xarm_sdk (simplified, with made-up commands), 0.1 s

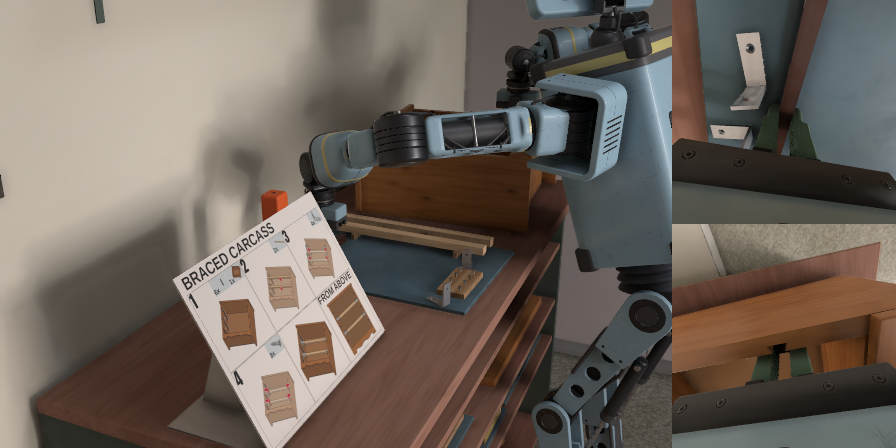R 448 -319 149, 1 0 -100, -96 -28 0, 13. L 520 446 21, 1 0 -100, -98 -19 -1, 13. Base. Camera -616 1705 750, 61 -70 -36, -76 -65 -2
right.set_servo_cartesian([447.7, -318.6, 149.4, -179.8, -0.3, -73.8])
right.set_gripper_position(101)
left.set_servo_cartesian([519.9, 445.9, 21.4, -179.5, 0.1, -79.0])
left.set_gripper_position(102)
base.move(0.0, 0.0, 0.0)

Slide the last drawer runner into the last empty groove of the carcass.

right.set_servo_cartesian([447.8, -318.6, 148.9, -180.0, 0.1, -74.0])
right.set_gripper_position(1)
left.set_servo_cartesian([521.2, 445.1, 21.7, -179.4, 0.1, -78.9])
left.set_gripper_position(2)
base.move(0.1, 0.0, 0.0)
